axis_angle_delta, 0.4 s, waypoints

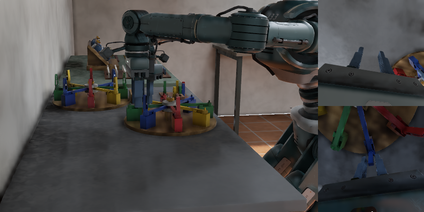R 520 41 113, 0 -1 -100, -84 54 0, 23. L 520 303 170, 0 0 -100, 24 -97 0, 40. Base. Camera 406 1376 427, 5 -97 -24, -100 -5 0

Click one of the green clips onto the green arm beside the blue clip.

right position: -0.7 -5.0 6.0; rotation: -0.52 0.10 -0.85 0.5
left position: -0.1 0.0 0.0; rotation: 0.09 -0.09 -0.99 0.4
base: 0.0 0.0 0.0
